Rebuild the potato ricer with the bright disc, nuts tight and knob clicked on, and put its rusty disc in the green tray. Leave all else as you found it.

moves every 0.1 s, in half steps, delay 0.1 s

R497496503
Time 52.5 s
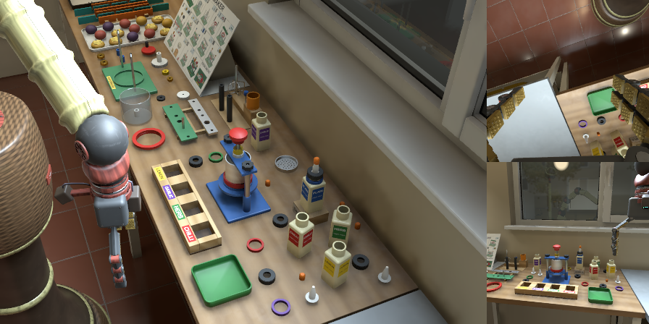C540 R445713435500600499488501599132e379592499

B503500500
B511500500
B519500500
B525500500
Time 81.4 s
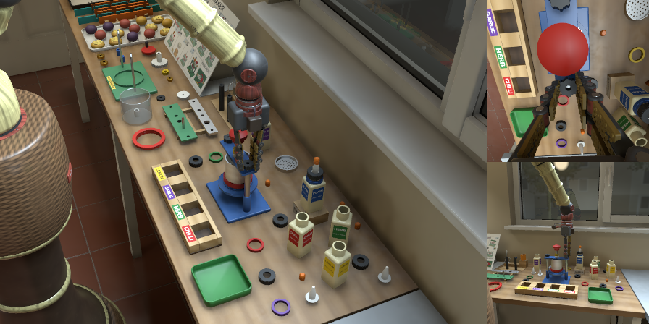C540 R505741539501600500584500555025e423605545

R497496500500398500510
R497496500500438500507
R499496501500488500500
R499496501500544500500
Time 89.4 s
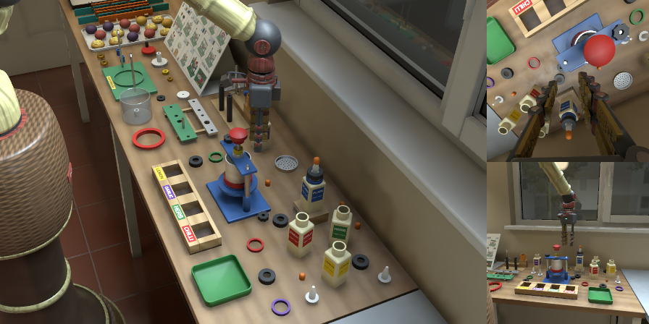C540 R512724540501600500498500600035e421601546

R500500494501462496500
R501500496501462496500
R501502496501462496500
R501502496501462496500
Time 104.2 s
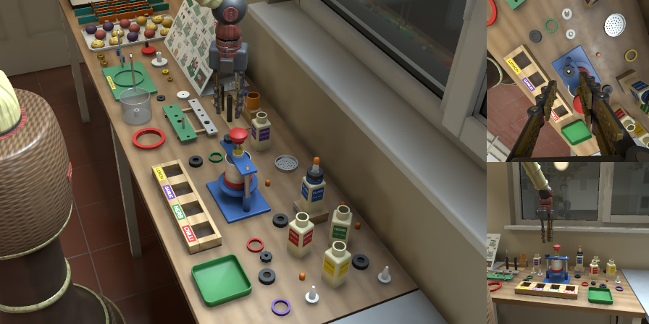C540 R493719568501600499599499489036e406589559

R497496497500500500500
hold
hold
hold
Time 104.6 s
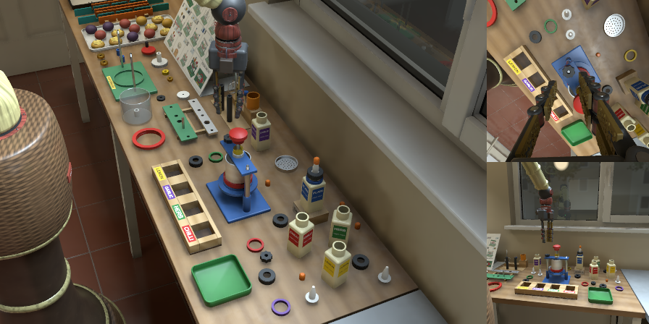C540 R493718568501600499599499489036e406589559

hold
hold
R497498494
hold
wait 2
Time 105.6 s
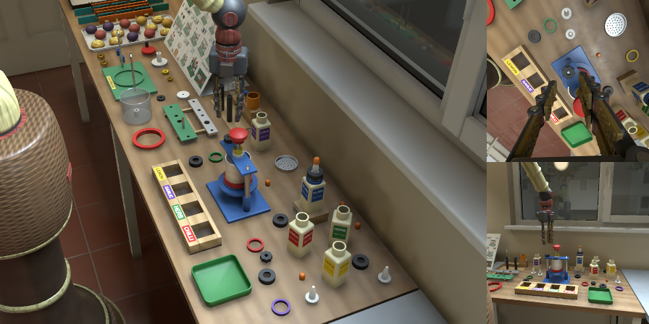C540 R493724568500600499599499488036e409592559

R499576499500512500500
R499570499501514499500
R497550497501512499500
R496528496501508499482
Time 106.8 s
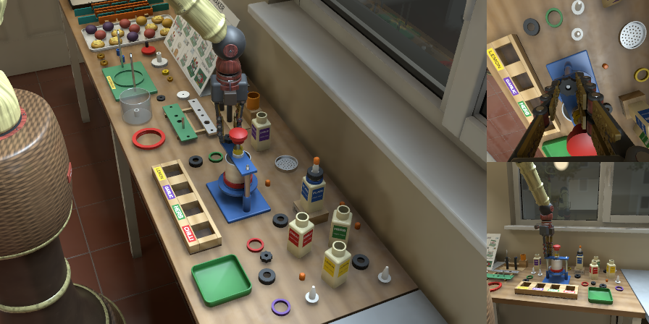C540 R493741568501600499595500530025e416600560

R499496499501390501500
R499496499500390500500
R497496500500388500500
R497496500500396500510
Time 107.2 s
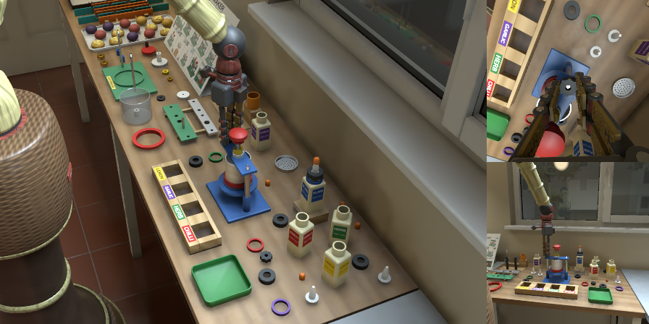C540 R493741568501600500541500591025e416600560

R497496500500438500508
R497496500500488500500
R496496499500544500500
R496496499500588500500
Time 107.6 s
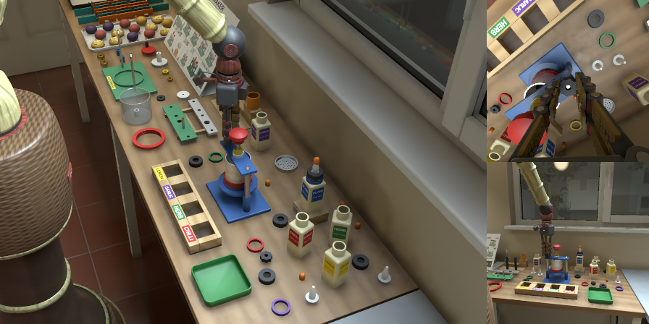C540 R493741568501600500529500596027e416600560

R497496500500606500500
R499498499500608500500
R499498499500606500500
R497498497500606500500
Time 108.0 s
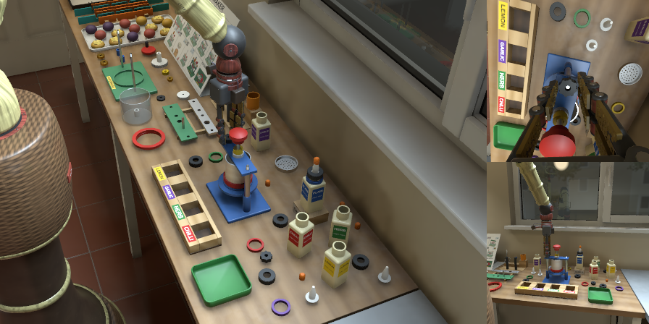C540 R493741568500600499589500546033e416600560

R497496497501608499500
R497496497501600499489
R497496497500564500500
R499498499500526500500
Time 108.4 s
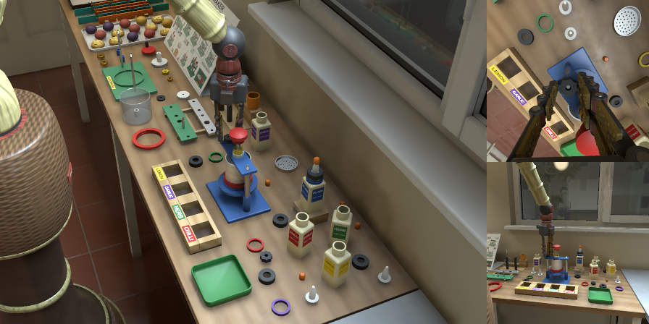C540 R493741568500600500598500480033e416600559

R499498499500508500500
R497496497500496500500
R497496497500456500500
R499496499500412500500
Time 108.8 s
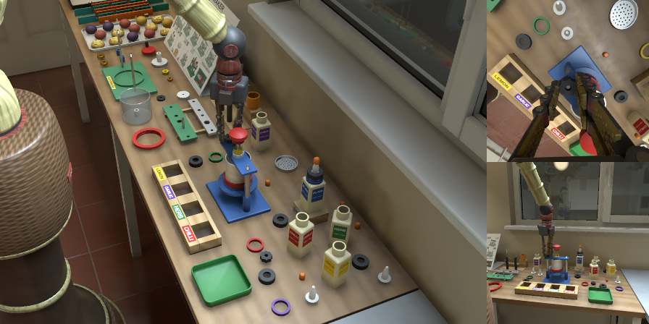C540 R493741568500600500600500490026e416600559

R499496499500392500500
R499496499500390500496
R499496499500390500500
R499496499500390500500
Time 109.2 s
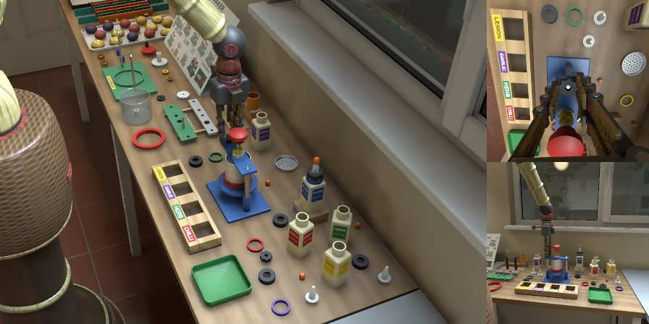C540 R493741568501600499575500566026e416600560

R499496499501388501500
R499496499501396501510
R499496499500438500507
R497496500500488500500
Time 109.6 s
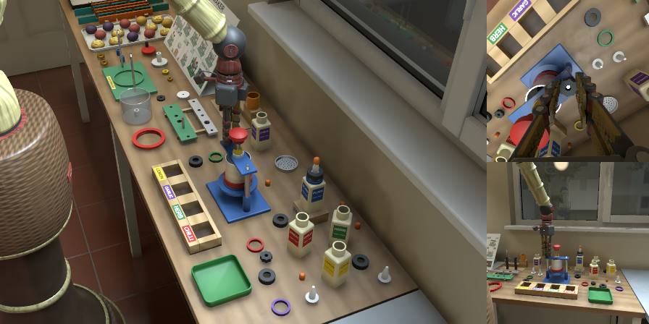C540 R493741568500600499516500599025e416600560

R497496500500544500500
R497496500500588500500
R497496497500606500500
R497496497500608500500
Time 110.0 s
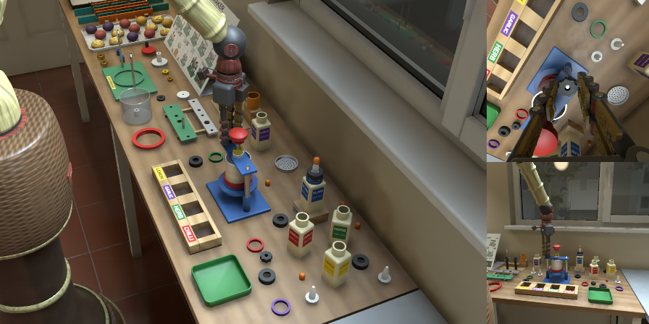C540 R493741568500600500564500577033e416600560

R497496497500606500500
R497498497500606500500
R497498497499608499500
R497496497499600499489
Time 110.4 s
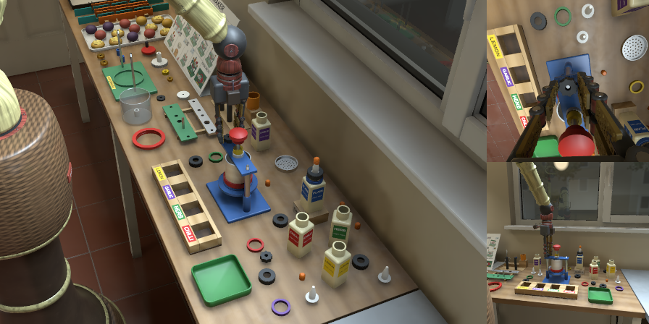C540 R493741568500600499600500507033e416600560

R499496499501564499500
R499496499501526499500
R497496497500508500500
R499496499500496500500
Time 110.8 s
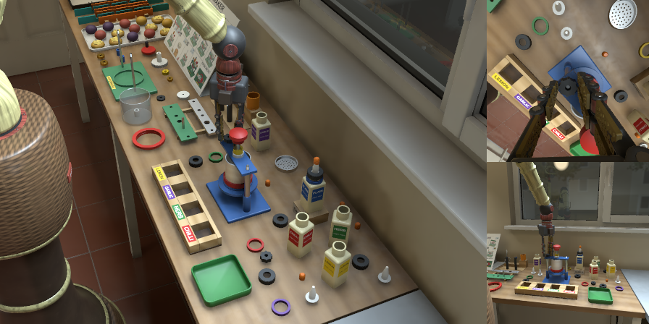C540 R493741568501600500597499476033e416600559

R499498499500456500500
R499498499500412500500
R497496497500392500500
R497496497500390500500
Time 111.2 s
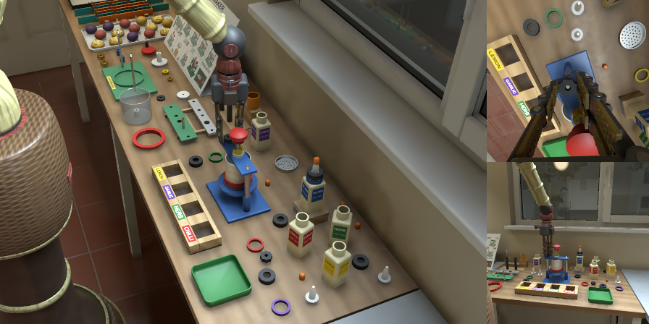C540 R493741568500600499595500530026e416600560

R499496499500390500500
R499496499500390500500
R499496499501390501500
R499496499501398501510
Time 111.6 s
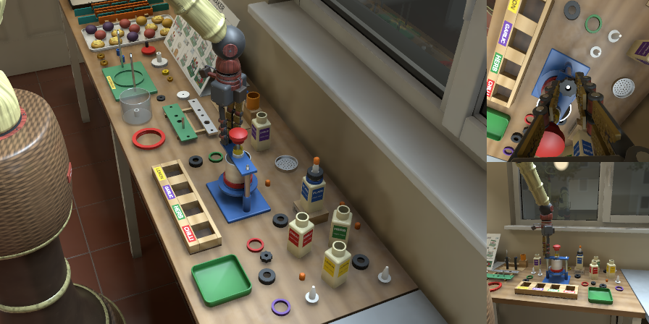C540 R493741568501600500542500591025e416600560

R499496499500438500507
R499496499500488500500
R499496499500544500500
R499496499500586500500
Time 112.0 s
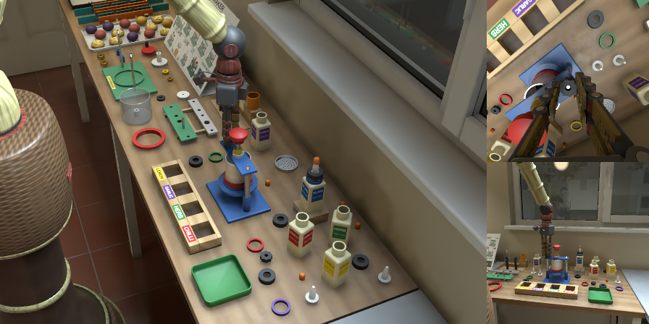C540 R493741568500600500529500596029e416600560

R496496499500604500500
R496496499500608500500
R497496497500608500500
R497498497500606500500
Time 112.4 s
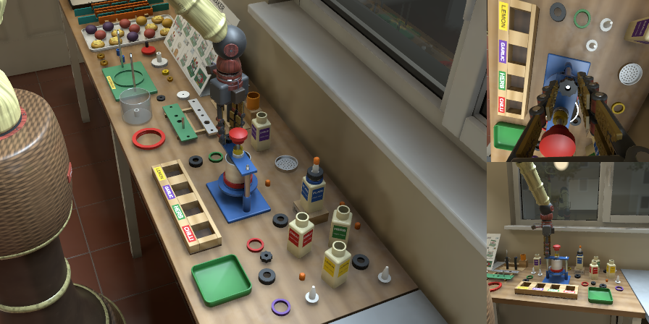C540 R493741568500600500589500545032e416600559

R497498497499606499500
R499496499499600499489
R499496499501566499500
R499496499501528499500
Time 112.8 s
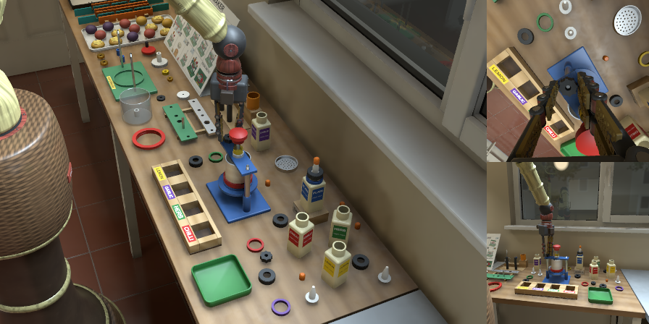C540 R493741568501600500598499479032e416600559

R497498497500508500500
hold
hold
hold
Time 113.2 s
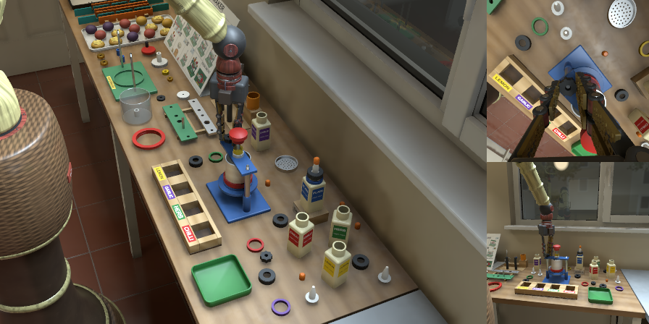C540 R493741568500600500597500476026e416600559

hold
R497496497500454500500
R497496497500408500500
R497496497500390500500
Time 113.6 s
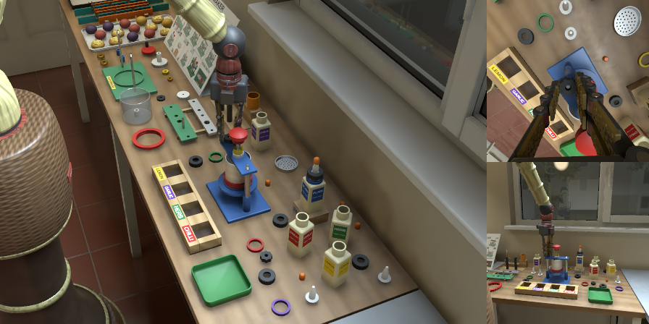C540 R493741568501600500600499499025e416600559

R497496497500390500500
R497496497500390500500
R499496499500390500500
R499496499500388500500
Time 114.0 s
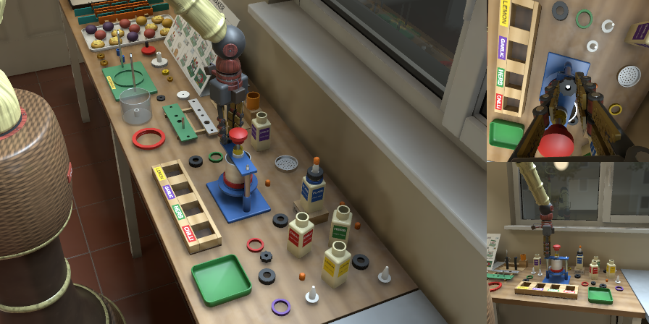C540 R493741568501600500560500580025e416600559

R499496499501396501510
R499496499500438500507
R499496499500488500500
R499496499500544500500
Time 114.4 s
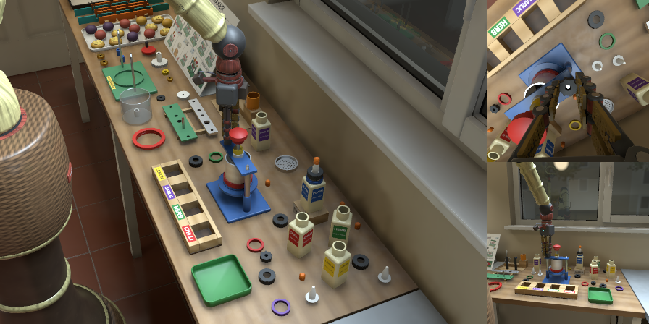C540 R493741568501600500517500599025e416600559

R499496499500588500500
R497498497500604500500
R497498497500606500500
R497496497500608500500
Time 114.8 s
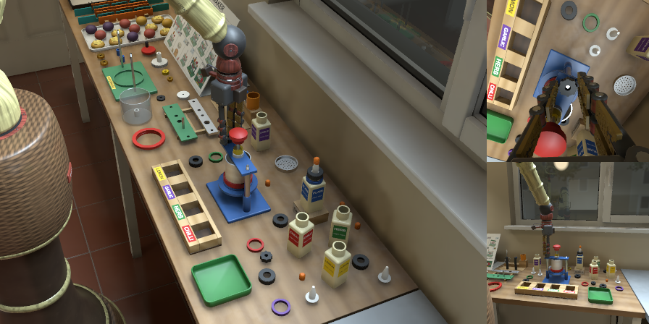C540 R493741568500600500578500563033e416600559

R497496497500608500500
R497496497500608500500
R499498499500600500489
R499498499500564500500
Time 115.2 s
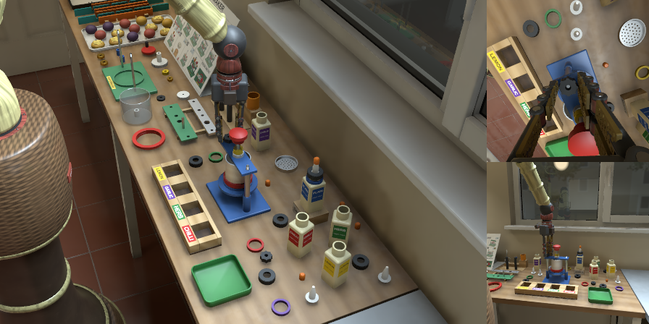C540 R493741568500600500599500488033e416600559

R497496500500524500500
R497496497500506497500
R497496497500496497500
R497496497500456500500
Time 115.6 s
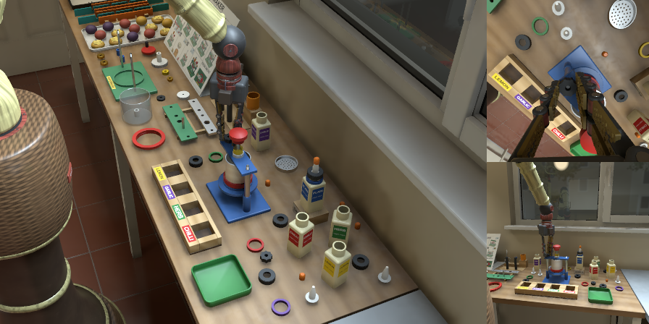C540 R493741568501600500597499477026e416600559

R497496497500414500500
R497496497500394500500
R497496497500390500500
R497496497500388500500
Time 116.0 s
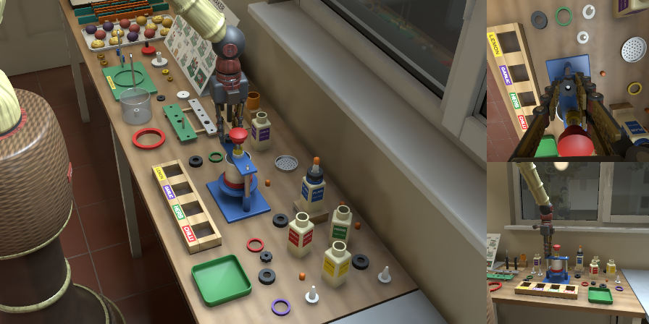C540 R493741568501600500587499549025e415600559

R497496497500388500500
R499496499499390501500
R499496499499398501510
R499496499500438500507
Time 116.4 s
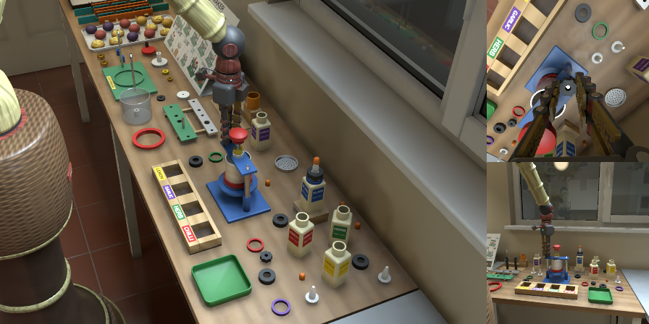C540 R493741568501600500524500597025e416600560

R499496499500488500500
R499496499500544500500
R497498497500586500500
R497498497500604500500
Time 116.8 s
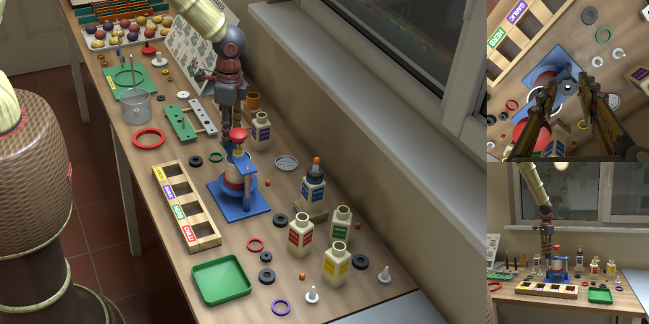C540 R493741568501600499547500588036e416600560

R497496497500608500500
R499496499500608500500
R499496499500606500500
R497496497501606499500
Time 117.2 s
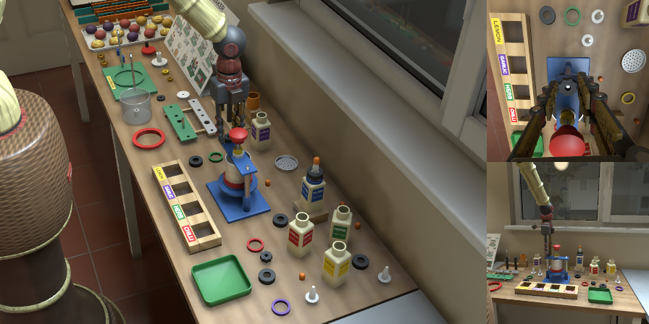C540 R493741568500600500596500527032e416600560

R497496497501600499489
R497496497500564500500
R499498499500526500500
R497498497500508500500
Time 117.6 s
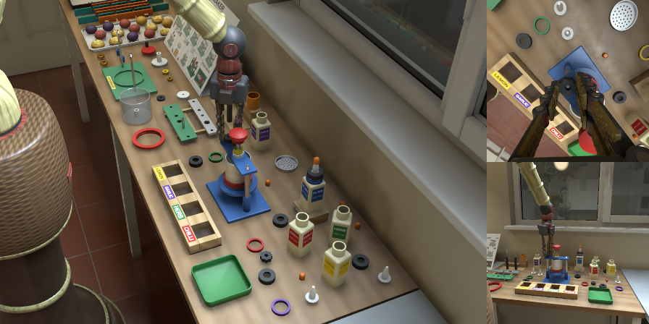C540 R493741568500600500597500478026e416600559

R497498497500496500500
R497498497500456500500
R497498497500412500500
R497496497500392500500
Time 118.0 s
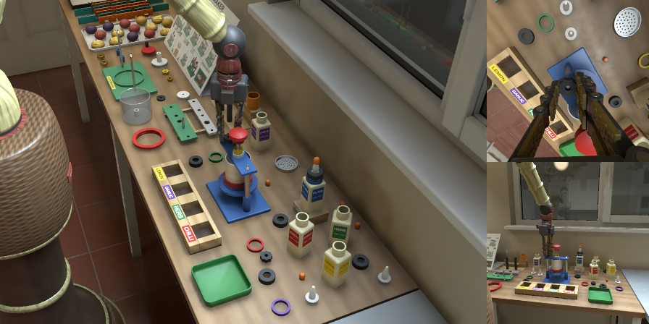C540 R493741568500600500600500510025e416600559

R497496497500390500500
R497496497500390500500
R497496497500390500500
R497498497500390500500
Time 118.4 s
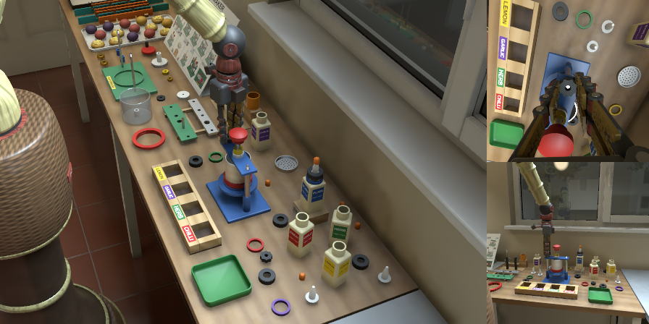C540 R493741568501600500560500580025e415600559

R499498499500396500510
R499498499500438500508
R499498499500488500500
R499498499500544500500
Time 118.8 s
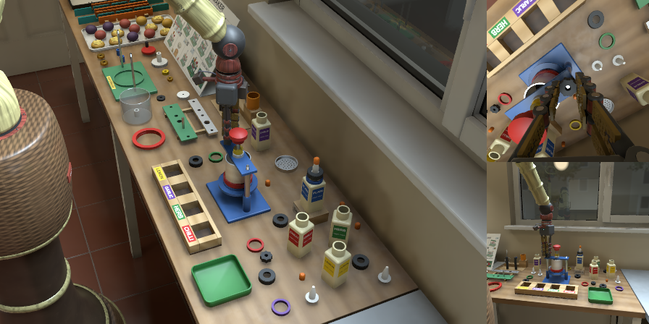C540 R493741568501600500516500599025e415600560

R499496499500586500500
R497496497500604500500
R497496497500608500500
R497496497500608500500
